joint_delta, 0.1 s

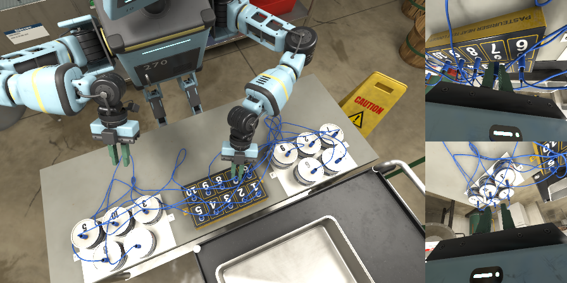R joints 151 47 -108 123 81 -91 101, 491 -247 242, 51 -27 -82, 48 88 1, 22. L joints 121 29 -102 96 69 -55 48, 616 68 93, 50 -26 -83, 47 88 1, 12. Torso joints 431. Base. Camera 825 -92 876, -41 15 -90, 37 93 -1

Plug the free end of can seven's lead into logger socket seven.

L495499499499495503501488 B500500500
